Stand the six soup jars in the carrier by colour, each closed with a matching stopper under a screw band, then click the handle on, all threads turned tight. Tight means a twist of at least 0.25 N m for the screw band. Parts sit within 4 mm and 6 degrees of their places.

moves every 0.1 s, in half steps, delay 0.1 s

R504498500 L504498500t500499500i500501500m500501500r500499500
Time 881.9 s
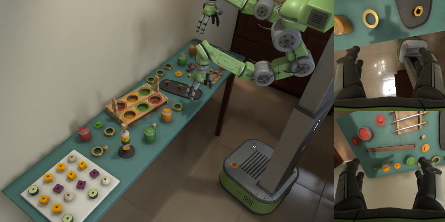C544 R567713660500600499427499432126t518426647i518574647m482574647r482426647e636666627 L547742540500600500573500568126t518574647i518426647m482426647r482574647e620702528

R519506494t500506500i500494500m500494500r500506500 Lt500494500i500506500m500506500r500494500
R544514485502500500500t500512500i500489500m500489500r500511500 Lt500488500i500512500m500512500r500488500
R576532475i500489500m500489500r500511500 Lt500488500i500512500m500512500r500488500
R601548468t500509499i500489499m500489499r500511499 Lt500491500i500511500m500511500r500489500
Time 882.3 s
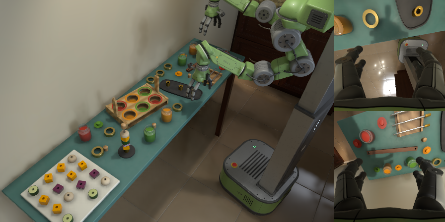C544 R572715658500600500427500432115t518435647i518566647m482566647r482434647e639669625 L547743540500600500573500568115t518565647i518435647m482435647r482565647e620702528

R614564462t500506500i500489500m500489500r500511500 Lt500494500i500511500m500511500r500489500
R616568462t500505500i500489500m500489500r500511500 Lt500495500i500511500m500511500r500489500
R612570462t500506500i500488500m500488500r500512500 Lt500495500i500511500m500511500r500489500
R610572463t500507500i500489500m500489500r500511500 Lt500494500i500511500m500511500r500489500
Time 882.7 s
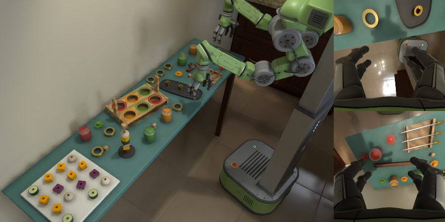C544 R594728651499600500427499432094t518443647i518553647m482553647r482447647e658685617 L547742540500600500573500568093t518556647i518448647m482448647r482552647e620702528

R595566467t500508500i500489500m500489500r500511500 Lt500493500i500511500m500511500r500489500
R576554475t500508500i500488500m500488500r500512500 Lt500492500i500510500m500510500r500490500
R546534484t500508500i500488500m500488500r500512500 Lt500491500i500505500m500505500r500495500
Rt500509500i500488500m500488500r500512500 Lt500491500i500503500m500503500r500497500
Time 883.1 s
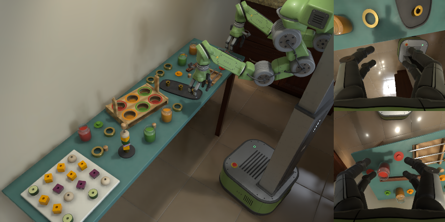C544 R612740645499600500427500432071t518452647i518539647m482539647r482461647e676697609 L547742540500600500573500568072t518548647i518460647m482460647r482540647e620702528

Rt500509500i500488500m500488500r500512500 Lt500496500i500501500m500501500r500499500
Rt500510500i500488500m500488500r500512500 Lt500493499i500516497m500516497r500484497
Rt500512500i500494500m500494500r500506500 Lt500498500i500501500m500501500r500499500
Rt500512500i500494500m500494500r500506500 Lt500494499i500506499m500506499r500494499
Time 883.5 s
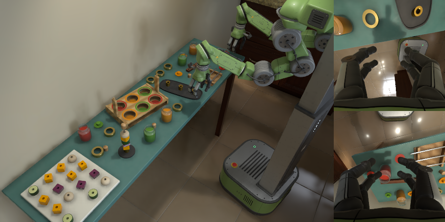C544 R613741645500600500427500432046t518464647i518526647m482526647r482474647e678698608 L547742541500600500573500568056t518540647i518467646m482467646r482533646e620702528

Rt500512500 Lt500499500i500493501m500493501r500507501
R506498497t500505498i500489497m500489497r500511497 L506496497
R506498497t500502500i500499500m500499500r500501500
Rt500504500i500496499m500496499r500504499
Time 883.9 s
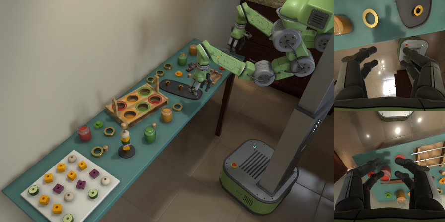C544 R613741644500600500427500432026t518476646i518518646m482518646r482482646e678698608 L548742540500600500573500568058t518538646i518464647m482464647r482536647e620702528

Rt500514496i500484494m500484494r500516494
Rt500501501i500503501m500503501r500497501
Rt500498501
Re500498500 Le496510500
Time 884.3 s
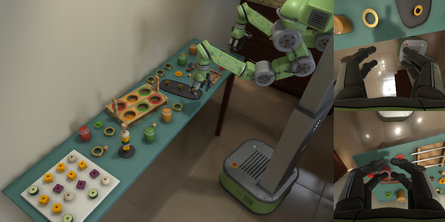C544 R613741644500600500427500432014t518482645i518513644m482513644r482487644e678698608 L548742540500600500573500568059t518538646i518462647m482462647r482538647e620702528

hold
Ri500502500m500502500r500498500
hold
hold
B502500501
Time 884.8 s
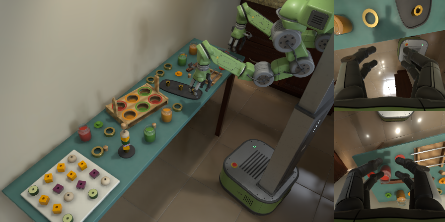C544 R613741644500600500427500432027t518478647i518521647m482521647r482479647e678698607 L548742540500600500573500568059t518538646i518462647m482462647r482538647e620703528

B510500506
B521499514
B534499522
B543499528
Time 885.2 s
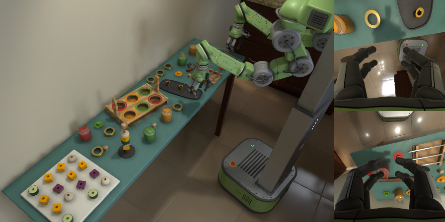C544 R608740646499600500428500430027t518478647i518522647m482522647r482478647e675698610 L545742540500600500571500570059t518538646i518462647m482462647r482538647e618703530

B550500533
B554500535
R500500500 B554500535
B551500533
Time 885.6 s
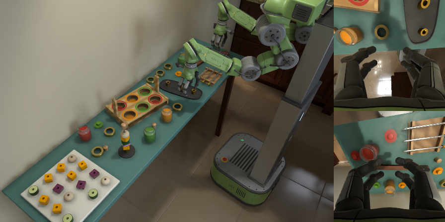C544 R584741655500600500435500424027t518478647i518522647m482522647r482478647e656698624 L531742544500600500564500576059t518538646i518462647m482462647r482538647e606703539

B545500530
B536499524
B526499517
B514500509
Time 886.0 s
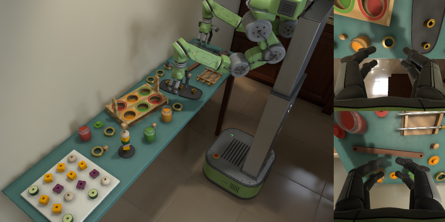C544 R563741660500600500442500419027t518478647i518522647m482522647r482478647e636698635 L519742544500600500558500581059t518538646i518462647m482462647r482538647e594703546

hold
hold
hold
hold
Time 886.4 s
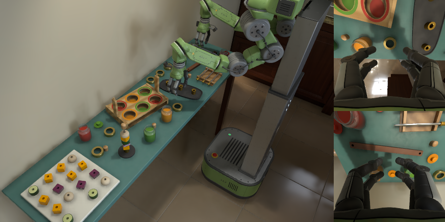C544 R561741659500600500442500418027t518478647i518522647m482522647r482478647e633698637 L519742544500600500557500582059t518538646i518462647m482462647r482538647e592703547

hold
R496502504500496500500
R491496505500482500500
R481494506500462500500
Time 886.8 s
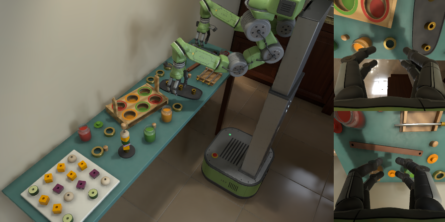C544 R561741660500600500444500417027t518478647i518522647m482522647r482478647e632698637 L518742544500600500557500582059t518538646i518462647m482462647r482538647e591703547

R467504512500438500500
R456522517500418500500
R450534520500410500500
R448540522500408500500
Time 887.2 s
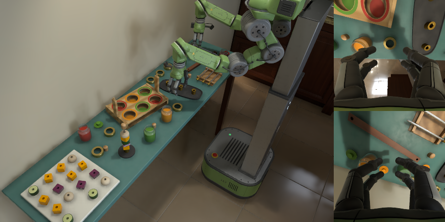C544 R553744663501600500488500401027t518478647i518522647m482522647r482478647e626696639 L518742544500600500557500582059t518538646i518462647m482462647r482538647e592703547

R448542522500408502500
R448544520500406502500
R450546520500406502500
R450546520500410502500e452488518
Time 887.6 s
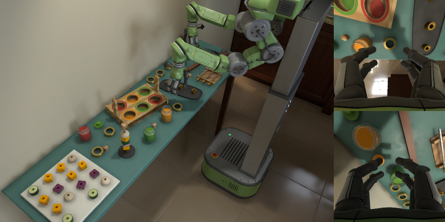C544 R542753667501600500551499414027t518478647i518522647m482522647r482478647e616694642 L518742544500600500557500582059t518538646i518462647m482462647r482538647e591703547

R456542517500420502500e456486515
R463536514500434502500
R477526509500454502500
R489516505500474504500
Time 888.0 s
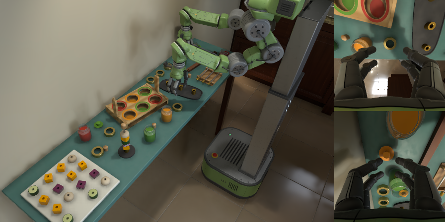C544 R533761670502600500587499451027t518478647i518522647m482522647r482478647e606692646 L518742544500600500557500582059t518538646i518462647m482462647r482538647e592704547

R496508502500488504500e496510502
R500502502500496502500
L504498500
hold
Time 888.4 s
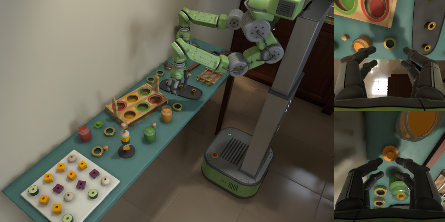C544 R532763671500600500591500459027t518478647i518522647m482522647r482478647e605693646 L518742544500600500557500582059t518538646i518462647m482462647r482538647e592704547

hold
R506514499
R510530499
R510542499
